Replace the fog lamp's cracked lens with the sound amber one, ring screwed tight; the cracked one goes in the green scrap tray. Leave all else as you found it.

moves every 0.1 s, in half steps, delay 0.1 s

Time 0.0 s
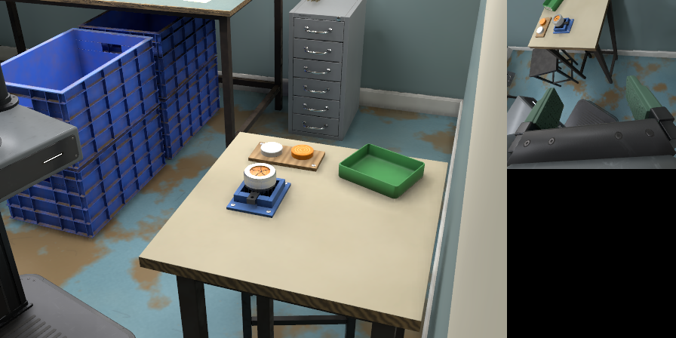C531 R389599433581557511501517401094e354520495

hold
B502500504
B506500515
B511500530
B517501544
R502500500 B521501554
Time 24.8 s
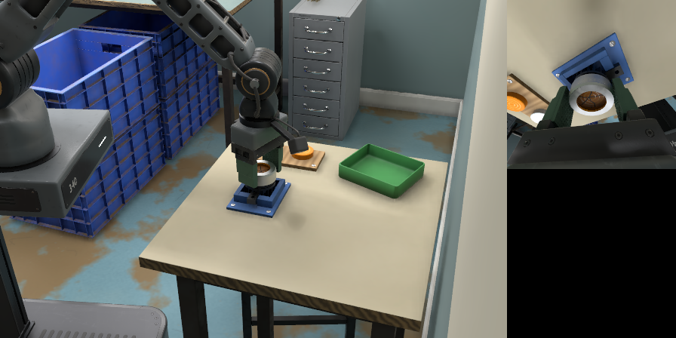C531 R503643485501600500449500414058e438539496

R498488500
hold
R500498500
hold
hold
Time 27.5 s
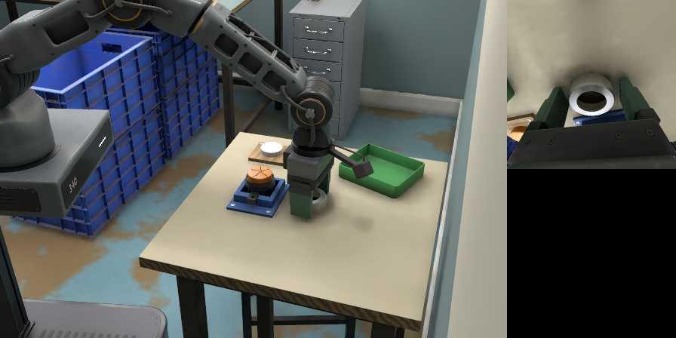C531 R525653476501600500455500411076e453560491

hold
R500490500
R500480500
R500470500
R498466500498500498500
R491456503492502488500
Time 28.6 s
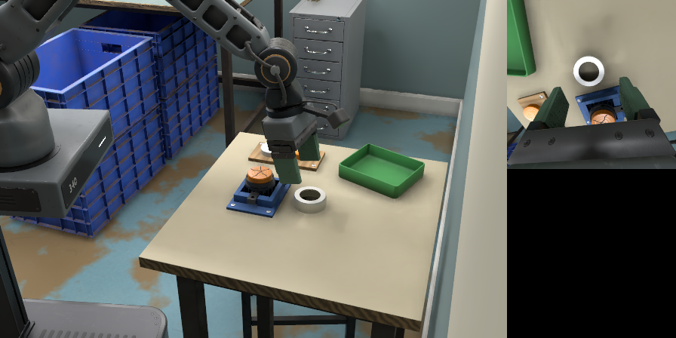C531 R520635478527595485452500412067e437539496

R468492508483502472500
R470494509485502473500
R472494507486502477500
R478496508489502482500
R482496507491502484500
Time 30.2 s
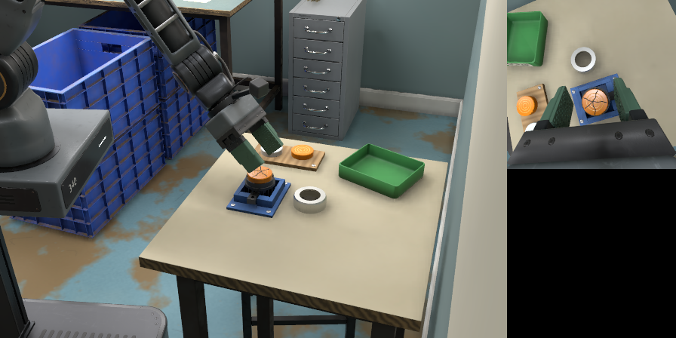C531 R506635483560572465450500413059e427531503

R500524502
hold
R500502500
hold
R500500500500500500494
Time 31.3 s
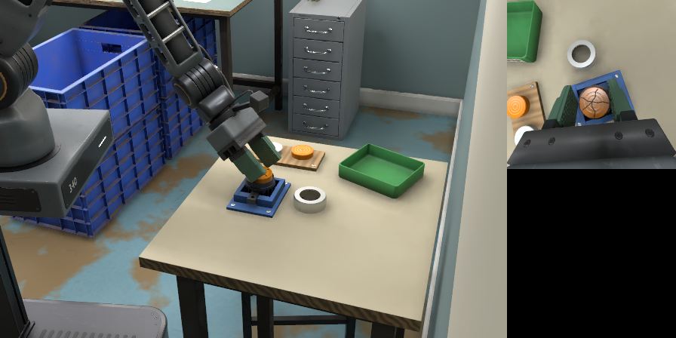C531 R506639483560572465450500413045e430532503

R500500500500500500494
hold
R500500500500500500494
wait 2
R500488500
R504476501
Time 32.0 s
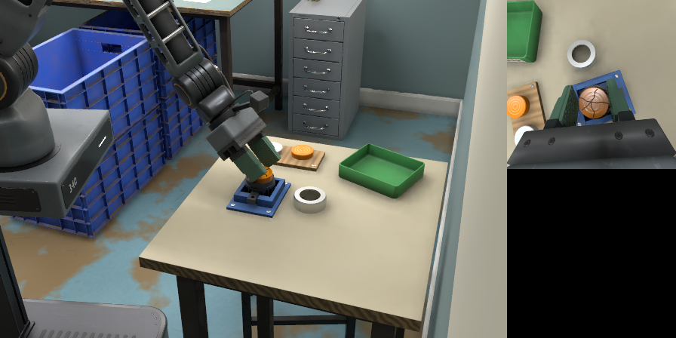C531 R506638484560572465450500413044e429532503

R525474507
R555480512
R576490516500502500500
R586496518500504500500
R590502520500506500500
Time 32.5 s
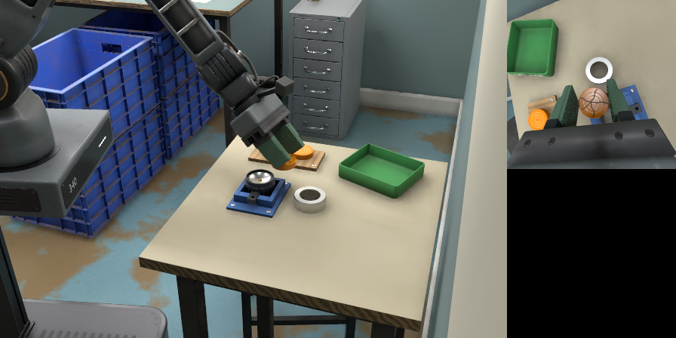C531 R524634488559572464448500415044e434535505

R592506521500506500500
R592508521498504500500
R592506519498504498500
R592506519500506498500
R586506518
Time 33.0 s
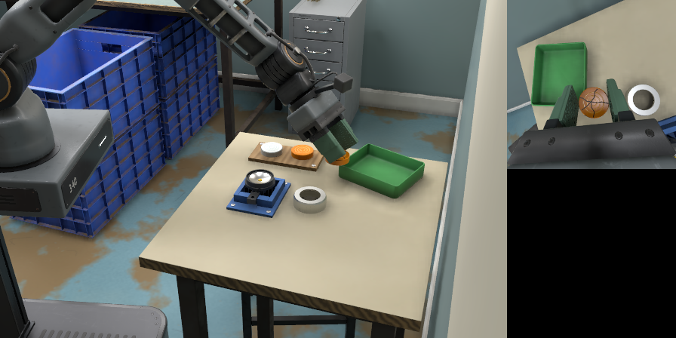C531 R547636493558572461444500417044e449551508

R576506516500504500500
R565504514500504500500
R553504512
R541504509500502498500
R522502504
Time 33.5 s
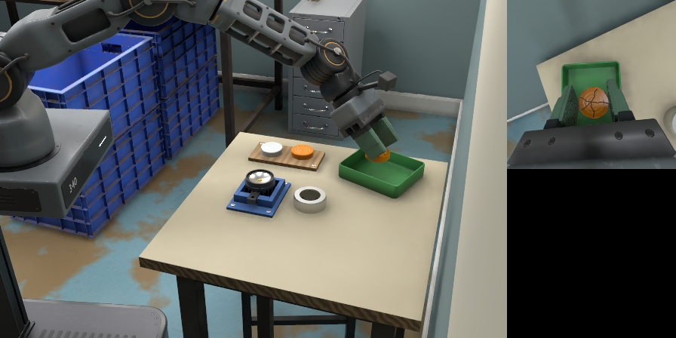C531 R564637497556572459441500419044e458567511

hold
hold
hold
hold
R498520500
R498540500
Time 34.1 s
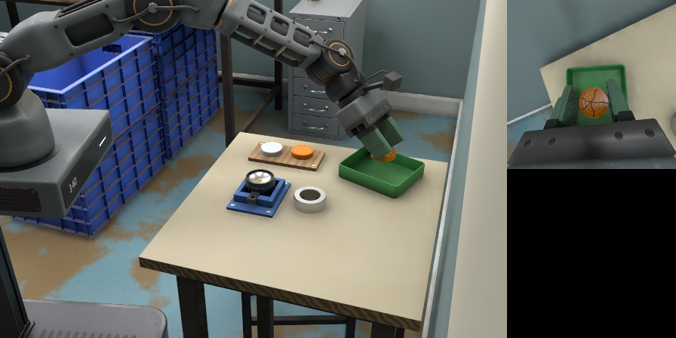C531 R565639497557572459441501419044e459569511

R500542498
R500532498
R500522500
R500516500
R500510500
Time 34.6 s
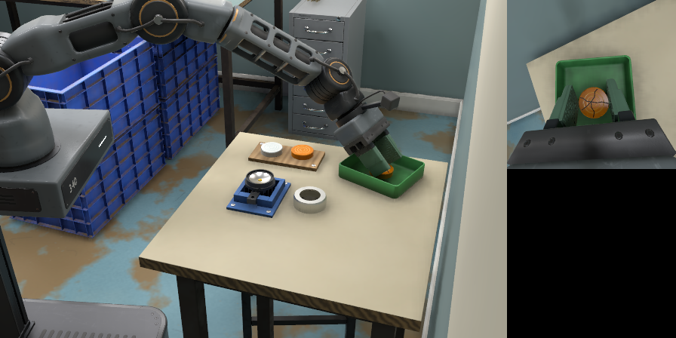C531 R565648497557572459441501419044e461574511

hold
hold
R500502500500500500512
hold
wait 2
R500498500
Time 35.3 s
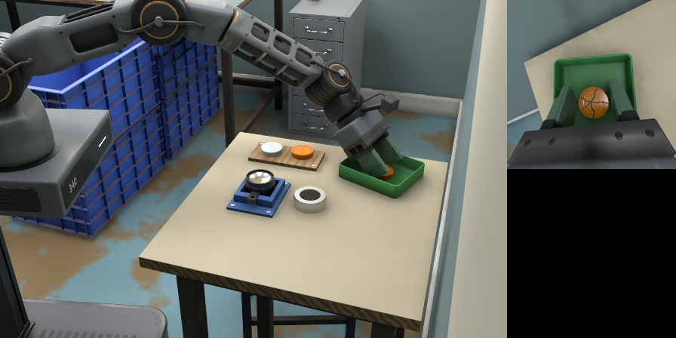C531 R565648497557572459441500419056e461574511

hold
hold
hold
R500488500
R500474500
R500464500
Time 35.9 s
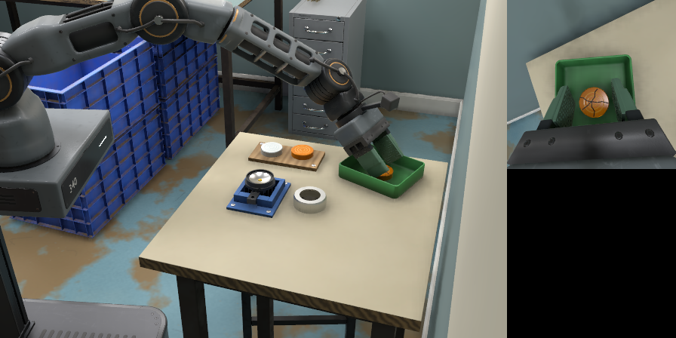C531 R565645497557571459441500419056e460572511

R493462503500500500506
R466464518500494502500
R437474535500486502500
R423486545500478502500
R420496549502470502500
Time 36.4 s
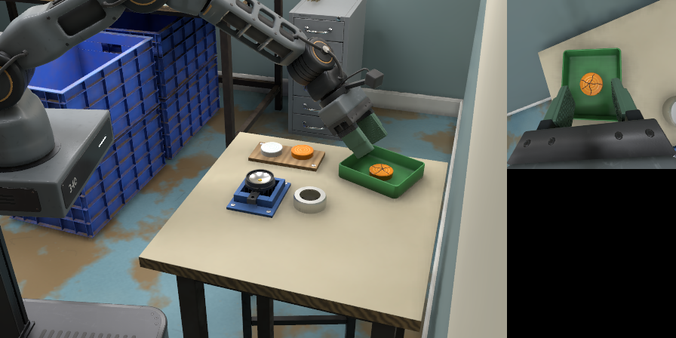C531 R553637504560572465450500413062e452555512

R422502549502468502500
R422502547502470502500
R432506541502476502500
R443508534502482502500
R455512526502490502500
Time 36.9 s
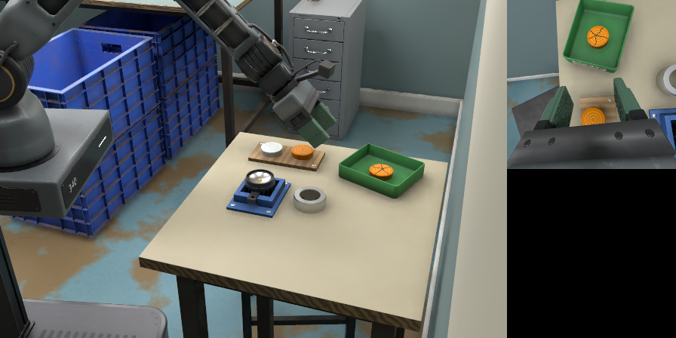C531 R533638515566573481473500404062e441542514

R466512520
R482508511
hold
hold
hold
R500520502
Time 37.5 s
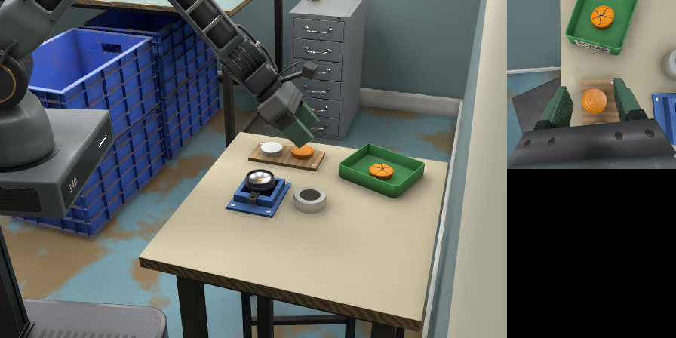C531 R528640518565574483474500403062e439540515

R501538504
R503536505
R500524502
R500512500500498500500
hold
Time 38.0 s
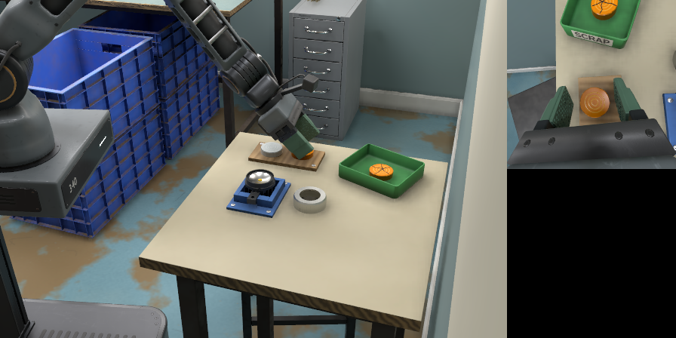C531 R529647518565574483475500403062e443545516

hold
R500500500500500500494
hold
hold
R498500500500500500494
R498500500500500500494
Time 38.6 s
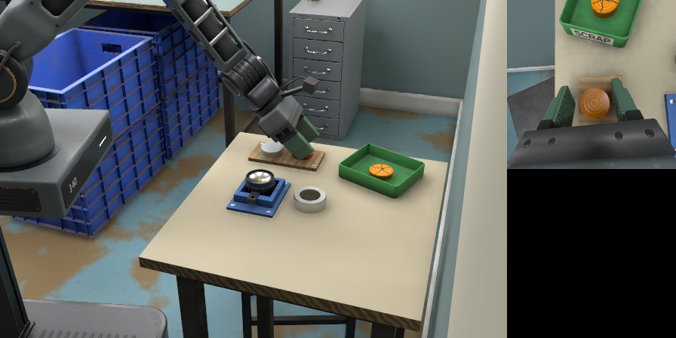C531 R529647518565574483475500403052e443545516

R500498500500500500494
R502498500500500500494
R500500500500500500494
hold
R500500500
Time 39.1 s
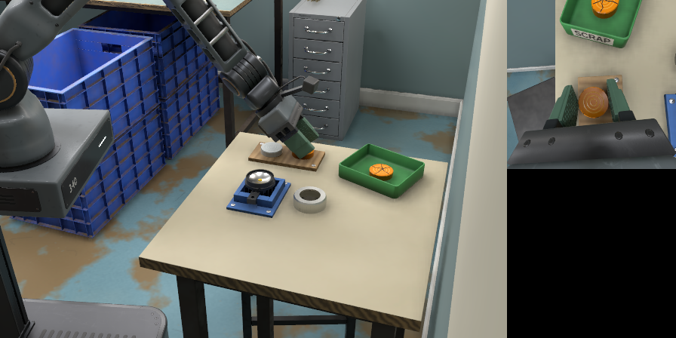C531 R529647518565574483475500403044e443545516

R500500500500500500494
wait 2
R500488500
R498476498
R490462486
R481454470500502500500
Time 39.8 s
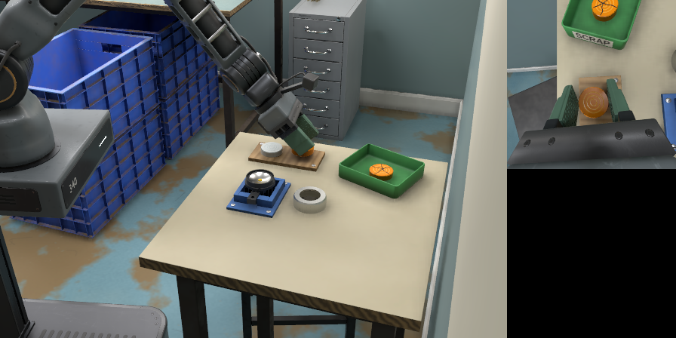C531 R528644518565574483475500403044e440541515

R468458450500508500500
R457472435500516500500
R450486426500522500500
R449494424500524500500
R452498426500524500500
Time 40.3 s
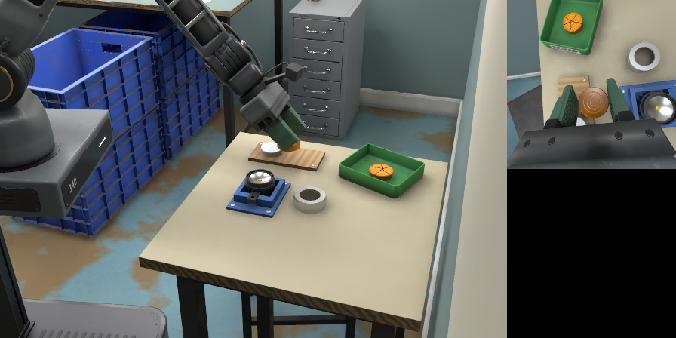C531 R516635499562574474460501408044e431533508

R457500433498520502500
R463502445498514502500
R469504456500510500500
R477506467
R484506477
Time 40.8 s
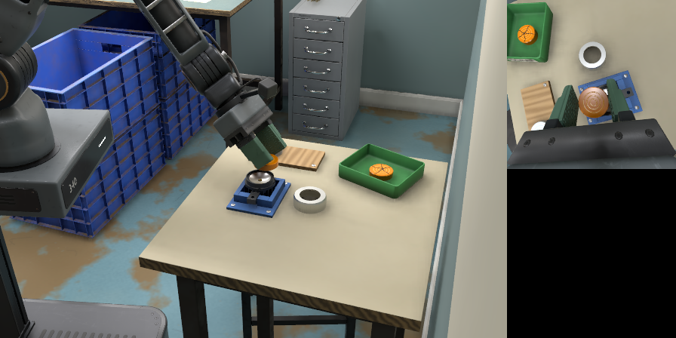C531 R508636486558574466450500414044e428531504

R492504488
hold
R500500500
R500500500
hold
R500506500
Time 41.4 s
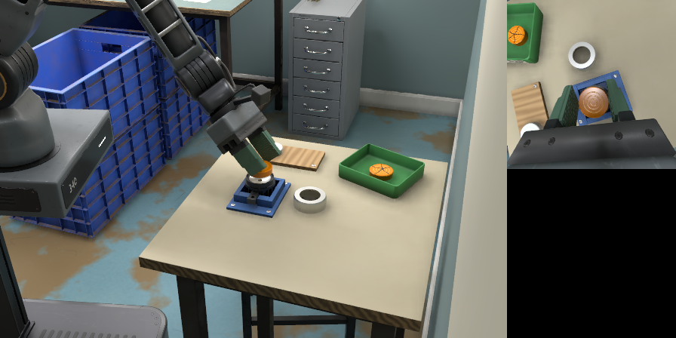C531 R506636483558574466450500414044e427530503

R500512500
R500512500
R500510500
R500508500
R500506500
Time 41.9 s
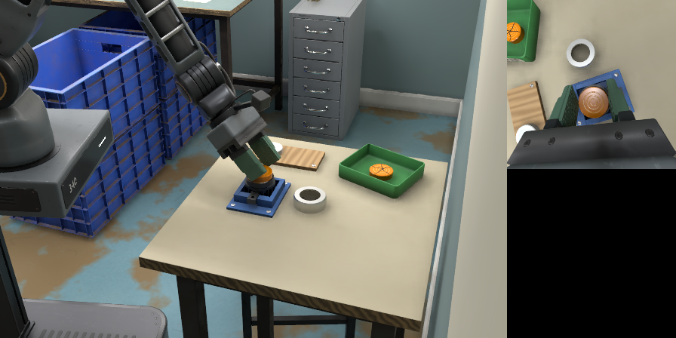C531 R506639483558574466449500414044e430532503

hold
R500502500
hold
hold
R500502500500500500516
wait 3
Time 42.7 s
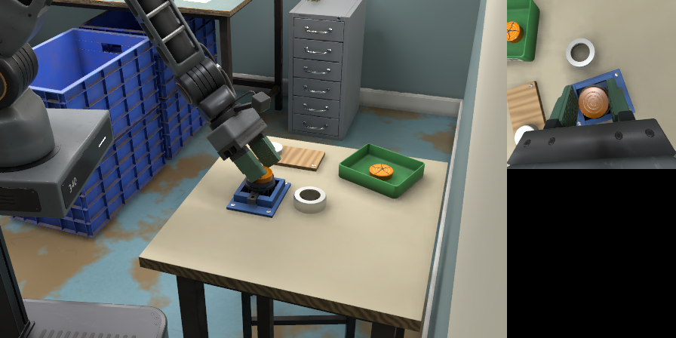C531 R506640483558574466450500414054e430532503

hold
hold
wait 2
R500486500
R500472498500500502520
R505474497503500507500
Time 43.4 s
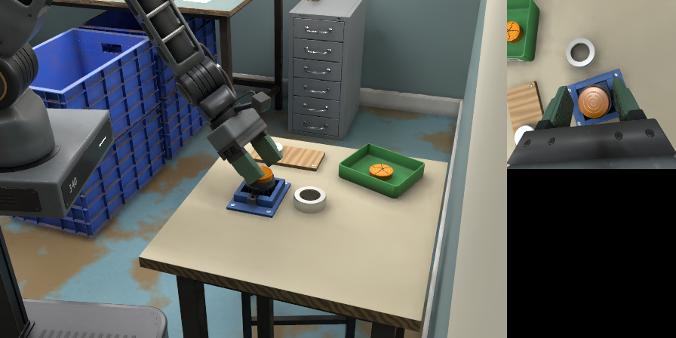C531 R506638483558574466450500414060e428531503

R509482494506500511500
R513486494507498516500
R513486496509498516500
R515492495509498516500
R519498493509498516500
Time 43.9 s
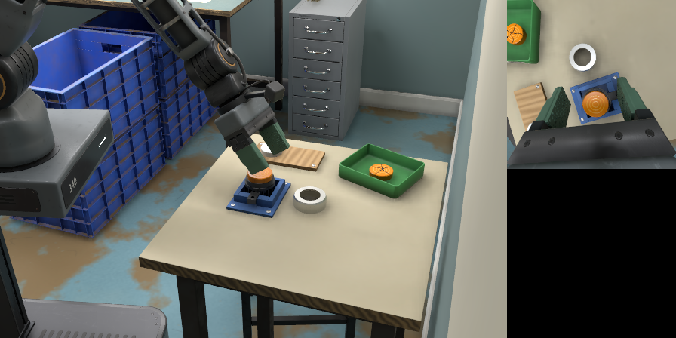C531 R509633482549582471450499413079e427530501

R519504493511498518500
R519506493511498520500
R528506491514498525500
R534510490517498529500
R537512488519496530500
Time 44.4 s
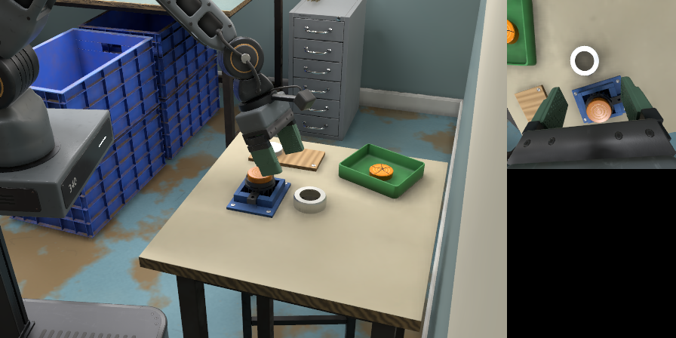C531 R517634479529594483452499412080e435537498

R537512488519496530500
R530526489517496529500
R524542492516498525500
R517542495513500521500
R511534496508498514500
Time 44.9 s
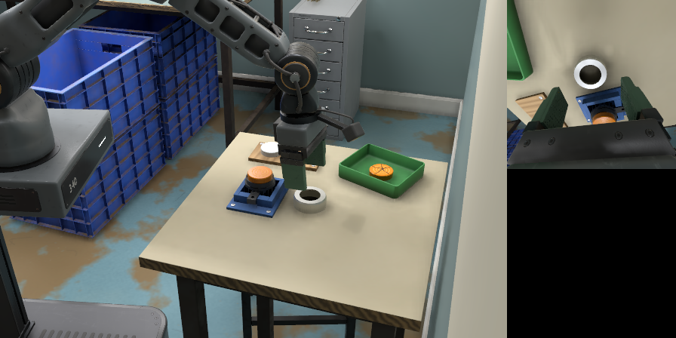C531 R524641477505600497454500411080e449553492

R505518497503498507500
hold
R500500500
R500500500
R500504500500500500492
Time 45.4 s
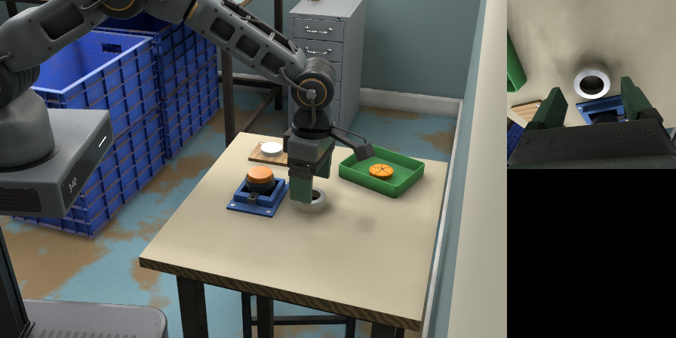C531 R525645476500600500455500411080e451556491

R500520500
R500536500
R500536500
R500528500
R500516500
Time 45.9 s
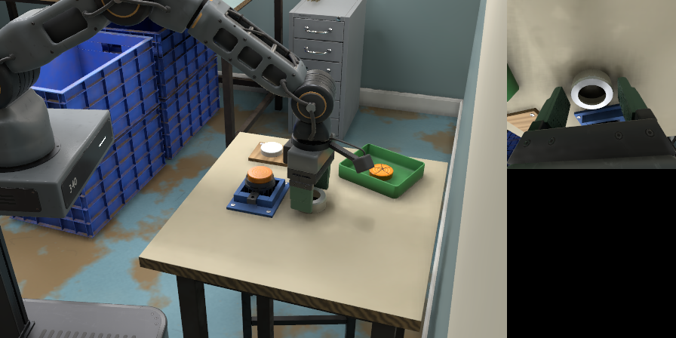C531 R525652476500600500455500411072e453560491

hold
hold
R500498500500500500460
R500498498500500500460
R500500498500500500460
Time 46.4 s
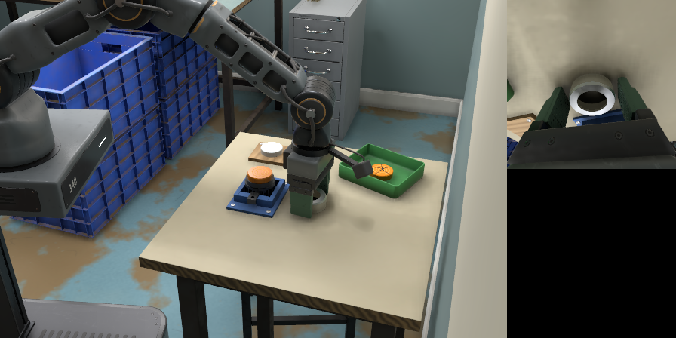C531 R525653476500600500455500411067e453560491

R500500500500500500460
R500500502500500500460
R500500500500500500490
R500500500500500500490
R500500500500500500490
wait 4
R500474500
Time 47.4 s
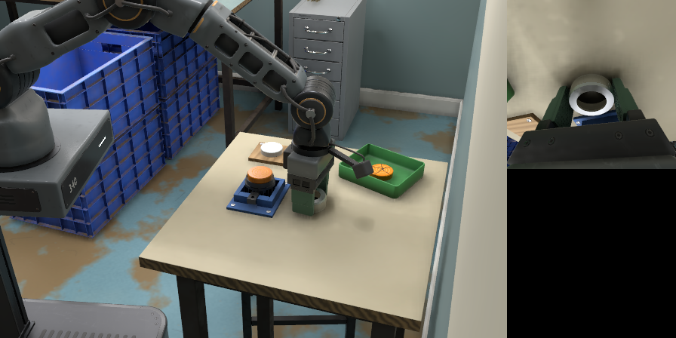C531 R525653476500600500455500411058e453560491

R496446501
R485428505
R470426511
R445452521500498500500
R428484528
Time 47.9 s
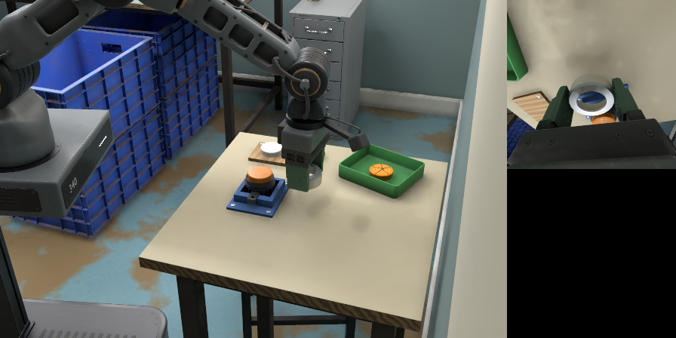C531 R518637479501600499456500410058e445547493

R428498528502496502500
R441500522
R458506517
R469508513500500500500
R485506505
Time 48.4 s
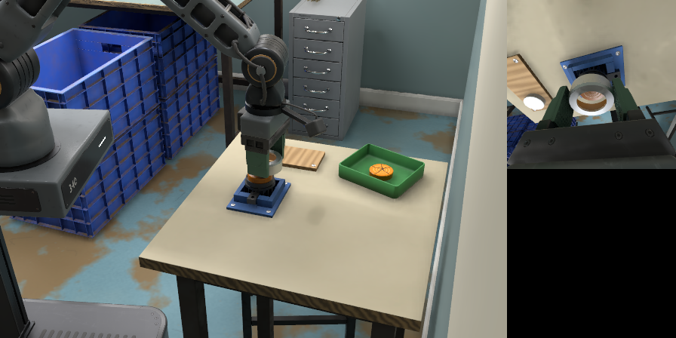C531 R504638484501600500457500410058e436537496

hold
hold
R500512500
R502522500
R502522500
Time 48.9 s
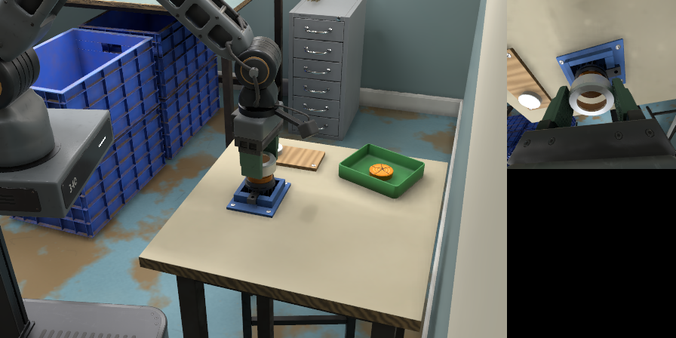C531 R503640485501600500457500410058e437538496

R500514500
R500512500
R500510500500506500500
R500506500500544500500
R500502500500586500500
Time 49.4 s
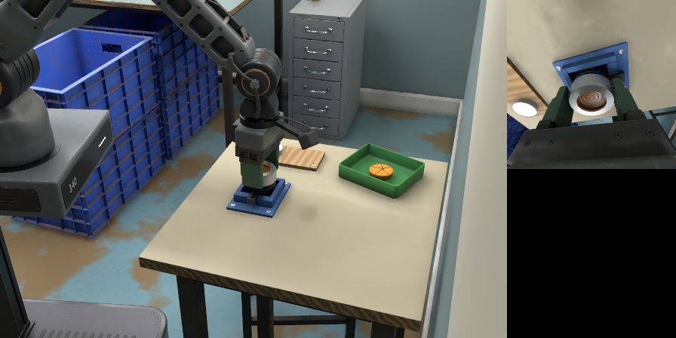C531 R503643485501600500451500413058e438540496

R498502500500604500500
R498502500500608500500
R498502500500608500500
R498502500500606502500
R498502502500608502500
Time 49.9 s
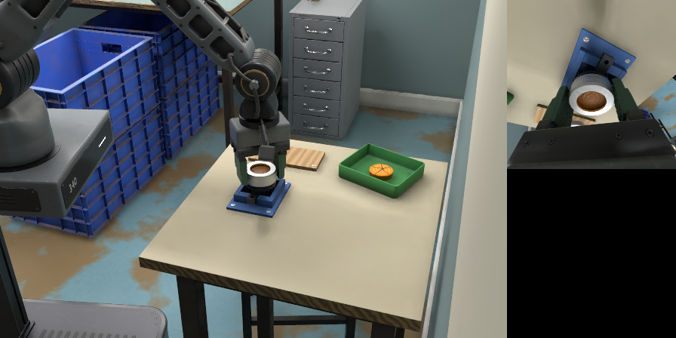C531 R503644484501600500400501494058e438540496

R500502502498606500500
R500502502498608500500
R500502502500606502500
R500502502500606502500
R500502502500608500500
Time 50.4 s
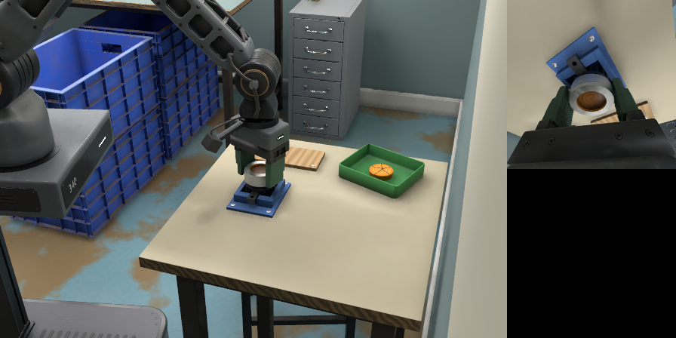C531 R503644485501600500443501582058e438540496

R500502502500606500500
R500502502500606500500
R500502502500606500500
R500502502500606500500
R500502500500606500500
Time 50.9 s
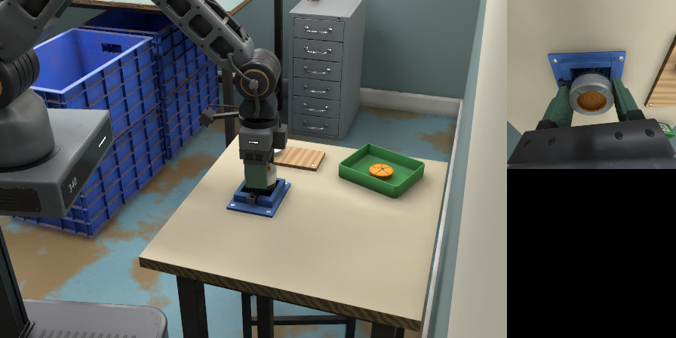C531 R503644485501600499541500591058e438539496

R500502500502606500500
R502502500502608500500
R502502500500606502500
R502502500500606502500
R500502500500606500500
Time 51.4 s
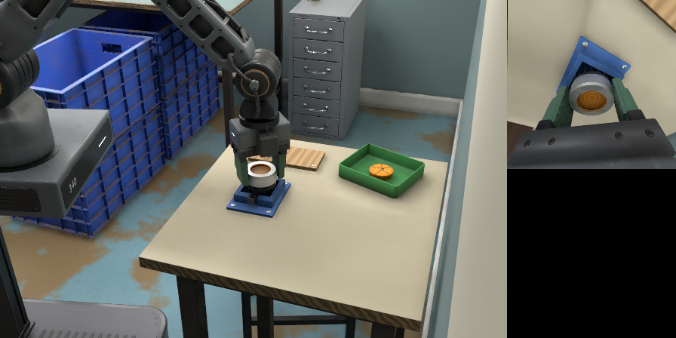C531 R503644485500600500599500512058e439540496

R500502500500606500500
R500502500500608500500
R500502500500606500500
R500502500500606500500
R500502500500606500500
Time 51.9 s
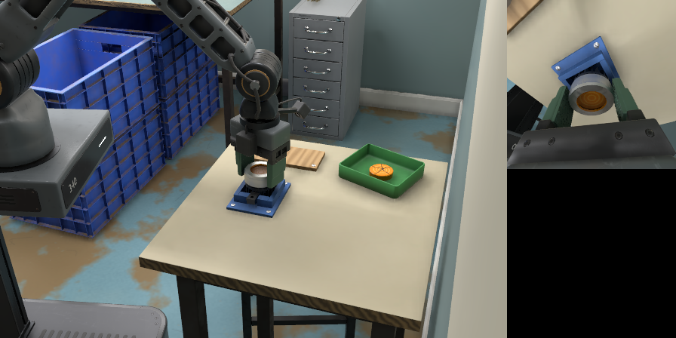C531 R503644485501600500562499421058e439540496

R500502500500598500500
R500502500500562500500
hold
hold
R500502500500500500500
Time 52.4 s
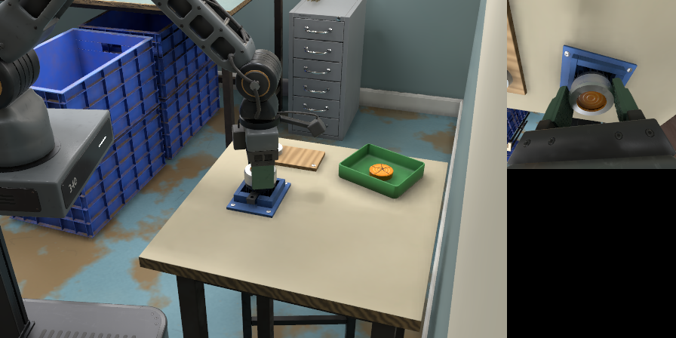C531 R503644485501600500508499400058e439540496

hold
hold
R500502500500500500512
hold
hold
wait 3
